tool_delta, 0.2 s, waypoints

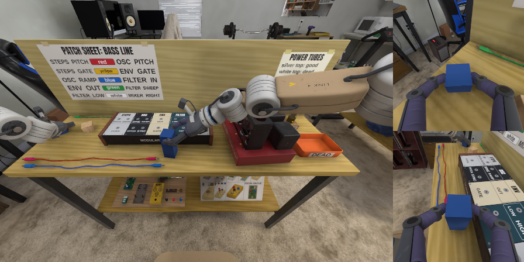R -94 323 341, -80 58 13, 16 0 99, 37, tips 0 -27 146, 0 27 147. L -614 402 466, -54 54 65, 77 0 64, 37, tips 0 27 146, 0 -27 146. Base. Head 0 41. Camera 422, 0 66 75, 100 0 0

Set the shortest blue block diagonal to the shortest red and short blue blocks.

R503500497500500500485t500509497i500486496 L502501496500500500485t500491498i500513497 B500500500
